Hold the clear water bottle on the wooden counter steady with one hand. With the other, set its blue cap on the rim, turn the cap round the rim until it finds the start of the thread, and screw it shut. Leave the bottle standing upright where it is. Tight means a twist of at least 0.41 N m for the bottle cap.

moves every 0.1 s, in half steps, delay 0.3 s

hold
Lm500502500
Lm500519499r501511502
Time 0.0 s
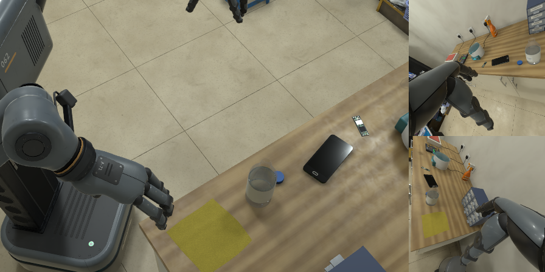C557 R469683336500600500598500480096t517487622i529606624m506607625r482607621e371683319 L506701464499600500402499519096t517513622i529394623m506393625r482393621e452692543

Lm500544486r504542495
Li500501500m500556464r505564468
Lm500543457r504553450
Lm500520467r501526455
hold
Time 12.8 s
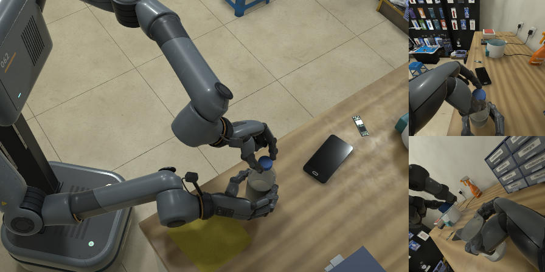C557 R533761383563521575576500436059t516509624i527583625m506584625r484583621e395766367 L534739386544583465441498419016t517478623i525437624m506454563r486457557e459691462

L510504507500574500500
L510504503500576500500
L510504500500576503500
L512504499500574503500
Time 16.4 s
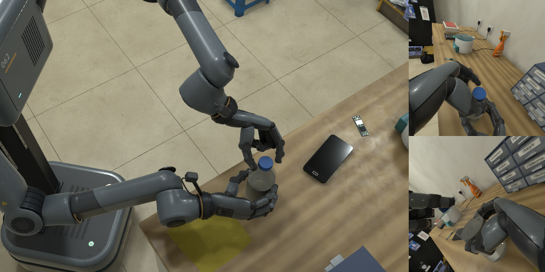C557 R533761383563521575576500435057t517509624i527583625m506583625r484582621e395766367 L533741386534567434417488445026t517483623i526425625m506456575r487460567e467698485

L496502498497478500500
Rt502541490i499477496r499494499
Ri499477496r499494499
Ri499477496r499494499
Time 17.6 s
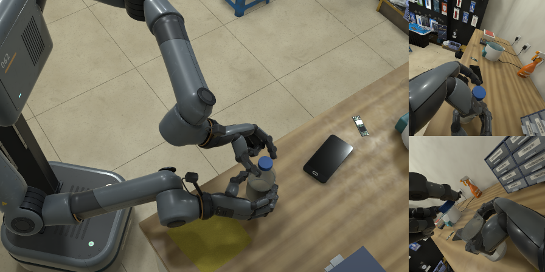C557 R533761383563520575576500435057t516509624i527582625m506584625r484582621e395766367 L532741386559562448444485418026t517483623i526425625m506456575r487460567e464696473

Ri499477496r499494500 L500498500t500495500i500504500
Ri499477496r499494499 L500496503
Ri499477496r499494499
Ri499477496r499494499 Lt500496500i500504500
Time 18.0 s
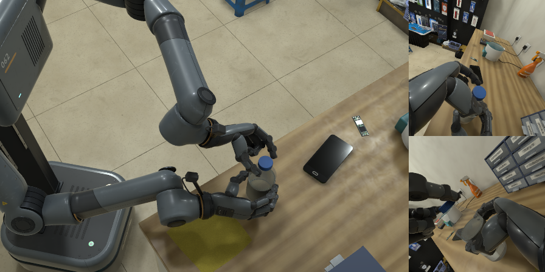C557 R533761383563520575576500436057t516510624i527582625m506584625r484583621e396766367 L532741386559562448444485418026t517483623i526425625m506456575r487460567e464696472

Ri499477496r499494500
Ri499477496r499494500 Lt500496500i500504500
Ri499477496r499494500 Lt500496500i500498500
Ri499477496r499494499 Lt500499500i500501500
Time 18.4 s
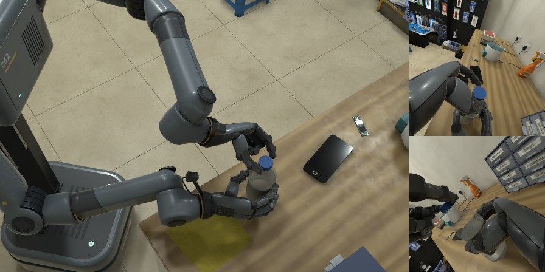C557 R533761383563520575576500436057t516509624i527582625m506584625r484582621e396766367 L532740386559562448444485418018t517478623i526430625m506456575r487460567e464696473

Ri499477496r499494499 L500500500500510500500t502485496i499516495m500500498r500500498
R499500498i499477496r499494499 L504500502500526500500t503472490i498530488m500500497r500500497
Ri499477496r499495500 L508500507500546500500t504465485i497536483
Ri499477496r499495500 L510500510500564500500i497534485m500500497r500500497
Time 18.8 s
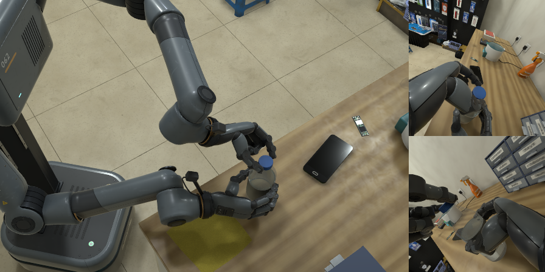C557 R533761384563520575576500436057t516509624i527582625m506584625r484582621e396766367 L532740386559562448444485419016t517475624i526429625m506456575r487460567e464696474

Ri499477496r499495500 L510500510500574500500t506466486i497535484m500500497r500500497
Ri499477496r499494499 L510502507500576500500m500500497
Ri499477496r499494499 L511502505500570500500t508466486m500500497r500500497
Ri499477496r499494499 L510500503500560500500e500516534
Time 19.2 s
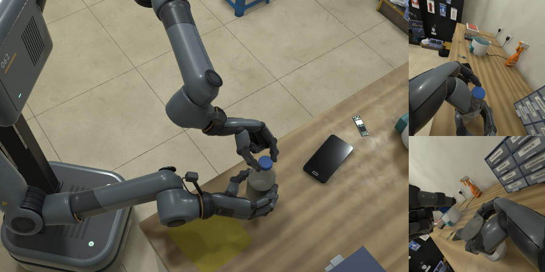C557 R533761383563520575576500435057t516509624i527582625m506584625r484583621e395766367 L533740386536562430418485445012t514473623i525432624m506456571r487460563e468697491

Rt504541490i499477496r499494500 L510500503500552500500m500500497r500500497
Ri499477496m500487497r499494500 L510500500499550498500
Ri499477496r499495500 L512500499499552498500m500500497r500499498
Ri499477496r499494499 L513498501499552498500
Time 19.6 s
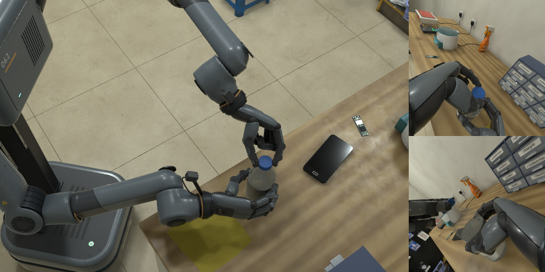C557 R533761383563521575576500435057t516509624i527582625m506584625r484582621e396766367 L534740387499562422402485489012t514473623i525433624m506456568r487460560e468701500

Ri499477496r499494499 L510500500497546500500
Ri499477497r499495499 L509500499497540500500t509465485m500499498r500499499
Ri499477496r499495500 L504500499497528500500
Ri499477496r499495500 L502500499
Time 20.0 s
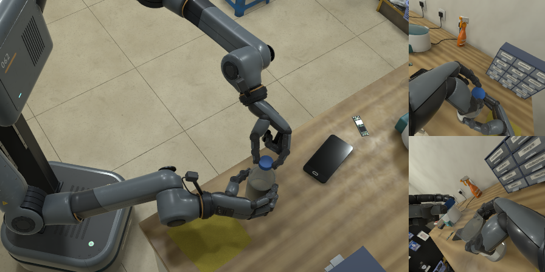C557 R533761383563521575576500435057t517509624i527582625m506583624r484582621e396766367 L534740387474563426403485521012t514473623i525433624m506456565r487459558e467710496

Ri499477496r499495500 L500500500
Ri499477496r499495500
Ri499477496r499495500 Lt508468488i497531486r500499500
Ri499477496r499495500 Lt504485496i499515495
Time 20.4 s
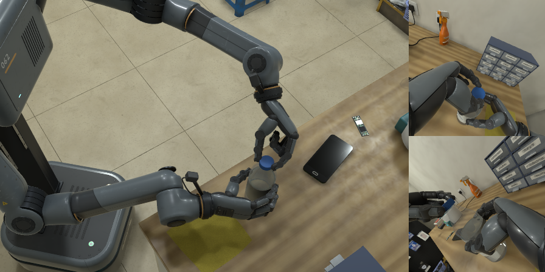C557 R533761383563521575576500435057t517509624i527583625m506583624r484582621e396766367 L535740386460561432410485540013t514473623i525433624m506455563r487458557e465713487

Ri499477496r499495500 Lt500501500i500500501r500501500
Ri499477496r499495500 Li500499500r500501500
Ri499477496r499495500 Lt500501500i500498500
Ri499477496r499495499 Lt500501499i500498499
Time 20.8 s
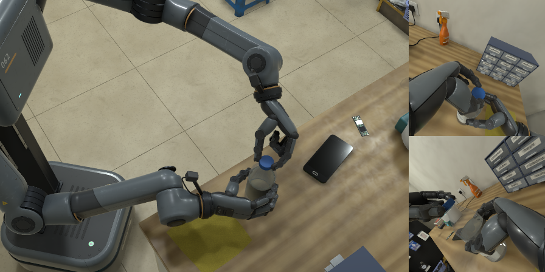C557 R533761383563521575576500435057t517509624i527583625m506583624r484582621e395766367 L535741387460562432409485540013t514474623i525433624m506455563r486457557e465713487

Ri499477496r499495499 Lt500502500i500497500
Ri499477496r499495499 Lt502508500i501493500m500501505r500501504
Ri499477496r499495500 Li501495501m500500506r500501505
Ri499477496r499495500 Lt502505500i500497500m500500506r500500507
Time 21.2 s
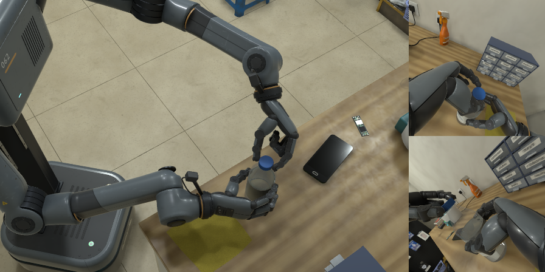C557 R533761383563521575576500436057t517509624i527582625m506583624r484582621e395766367 L535740387460561432409485540018t514477623i526430624m506455563r487458557e465713487

Ri499477496r499495500 Lt501501500m500500506r500501506
Rt503541490i499477496r499495500 L498500501500486500500t501499500m500500505r500500505
Ri499477496r499495500 L497500502502468499500m500500504
Ri499477496r499495500 L492502503500456500500
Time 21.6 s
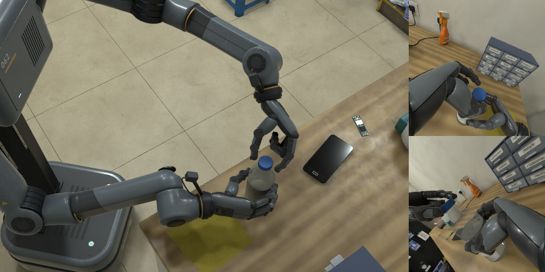C557 R533761383563521575576500436057t517509624i527582625m506583624r484582621e395766367 L535740387460561432409485540027t516484623i526425625m506456569r487459563e465713487

Ri499477496r498495499 L490500503500452500500m500500501
Ri499477496r498495499 L488502501500452503500m500500501
Ri499478497r498495499 L489500498500450503500e504436509
Ri499478497r498495500 L492502499501448502500e505444489
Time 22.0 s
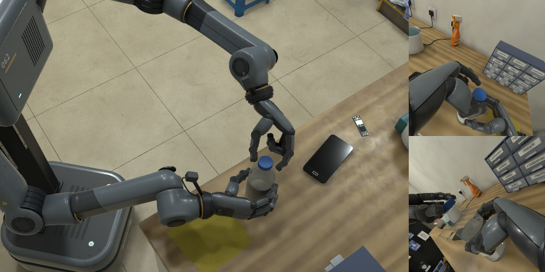C557 R533761383563521575576500436057t517509624i527582625m506583624r484582621e395766367 L535741387478562425402486516026t517483623i526425625m506456574r487459566e467708499

Ri499478496r498495500 L493500498500444500500
Ri499477496m500487498r498495500 L493500498500442500500
Ri499477496r498495500 L492498496500432500500
Ri499478497r498495500 L490500493501416502500
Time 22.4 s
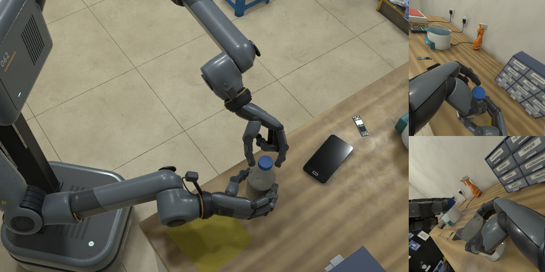C557 R533761383563520575576500436057t517509624i527582625m506583624r484582621e395766367 L533741387506562422403485480026t517483623i526425625m506456575r487459566e468696498

Ri499478497r498495500 L487500489500418500500
Ri499477497r498495500 L490500490500434500500
Ri499477496r498495499 L494502495501458502500
Ri499477496r498495499
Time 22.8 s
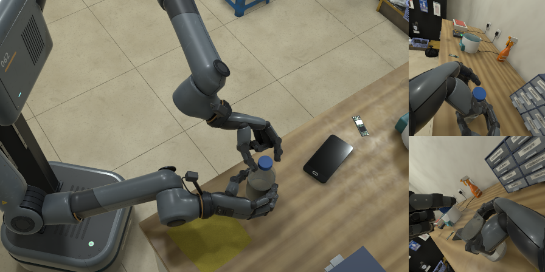C557 R533761383563521575576500435057t516509624i527582625m506584625r484582621e395766367 L533741386545562435426485435026t517483623i526425625m506456575r487459566e466692480

Ri499477496r498495499
Ri500477496r498495500
Ri500477496r498495500
Ri500477496r498495500
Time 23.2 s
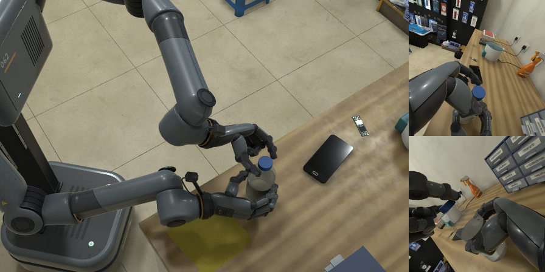C557 R533761383563520575576500435057t516509624i527582625m506583625r484582621e395766367 L532741386559562449444486418026t517483623i526425625m506456575r487459566e463693472

Ri500477496r498495500 Lt500497500i500502500
Ri500477496r498495500 L500498503t500496500i500504500
Ri500477496r498495500
Ri500477496r498495500 L500498503t500496500i500504500
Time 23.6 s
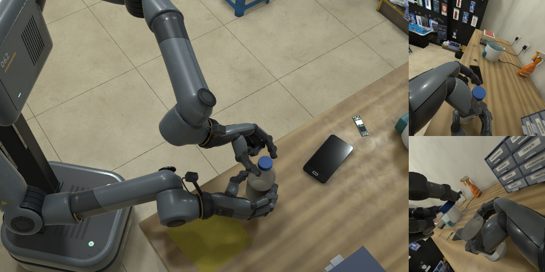C557 R533761383563520575576500435057t516509624i527582625m506583625r484582621e395766367 L532741386559562449444486418026t517483623i526425625m506456575r487459566e463693472

Ri500477496r498495499 Li500503500
Ri500477496r498495499 Lt500497500i500503500
Ri500477496r498495499 Lt500497500i500499500
Ri500477496r498495500 L500500500t500497500
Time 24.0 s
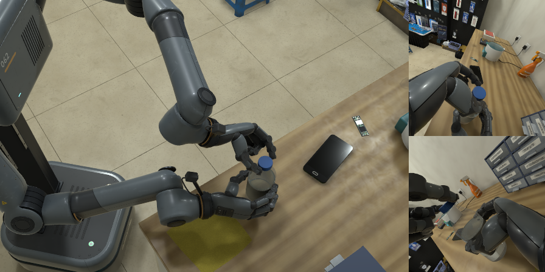C557 R533761383563520575576500436057t516509624i527582625m506584625r484582621e395766367 L532741386559562449444486418020t517478623i526429625m506456575r487459566e463693472

Ri500477496r498495500 L500500500500502500500t500497500
Ri500477496r498495500 L501500502500516500500t500501500i500501500
Ri500478496r498495500 L506500505500534500500t501486497i499515497m500500498r500500499
Rt504541490i500478497r498495500 L510500510500554500500t503472491i498529490m500500497r500500497
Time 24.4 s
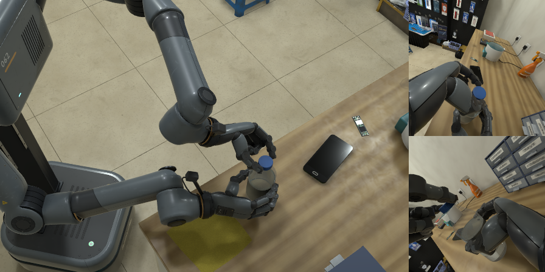C557 R533761383563520575576500436057t516509624i527582625m506584625r484582621e395766367 L532741386559562448444485418017t517476623i526428625m506456575r487459566e463693472

Ri500478497r498495500 L510500510500568500500t504464485i497534485
Ri500478497r498495500 L510502507500574500500m500500497r500500497
Ri500477496r498495500 L509502506500574500500t506464485i497534485m500500497r500500497
Ri500477496r498495499 L509500506500566500500i497534484m500500497
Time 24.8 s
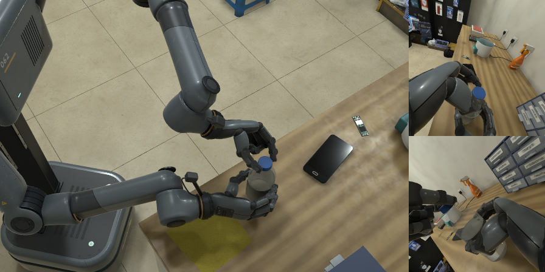C557 R533761383563520575576500435057t516509624i527582625m506583625r484583621e395766367 L533741386542562434423486438013t516474623i525433624m506456573r487459565e467692488

Ri500477496r498495499 L511500505500556500500m500500497r500500497
Ri500478496r498495500 L511500502498550501500m500500497r500500497
Ri500477496r498495500 L513500501497548500500
Rt505541490i500477496r498495500 L513498501499550498500m500500497r500499497
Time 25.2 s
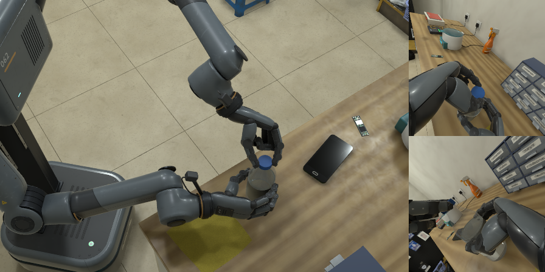C557 R533761383563521575576500435057t516509624i527582625m506584625r484583621e395766367 L533741387504563422403485483012t514472623i525432624m506456569r487459561e468697499

Ri500477496r498495500 L513500501499550498500
Ri500477496r498495500 L510500500497546500500
Ri500477496r498495500 L507500500497538500500t509465485m500499498r500499499
Ri500477496r498495500 L504500499499524498500
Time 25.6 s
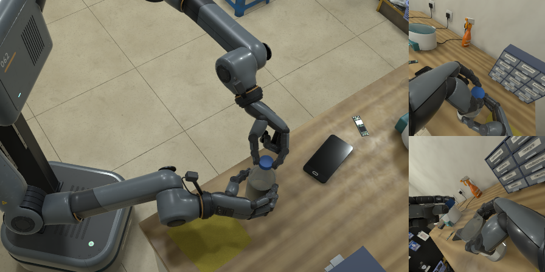C557 R533761383563521575576500435057t517510624i527583625m506584625r484582621e395766367 L534741387476563426403484518012t513472623i525433624m506456566r487459558e467710495

Ri500477496r498495500
Ri500477496r498495500 L501500502499502498500
Ri500477496r498495500
Rt503541489i500477496r498495500
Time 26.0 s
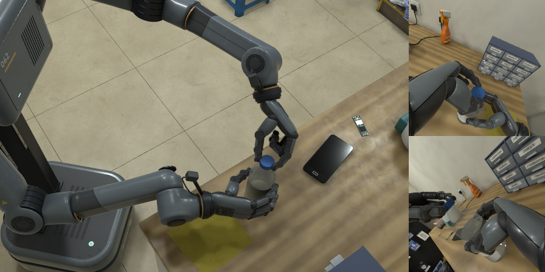C557 R533761383563521575576500435057t518509624i527583625m506583625r484582621e396766367 L535741387460562433410484540012t514472623i525433624m506455564r486458557e466712487

Ri500477496r498495500 Lt507471489i498528488
Ri500477496r498495500 Lt503488497i499511497
Rt502541490i500477496r498495500 Lt500501500i500499500
Ri500477496r498495500 Li500499500
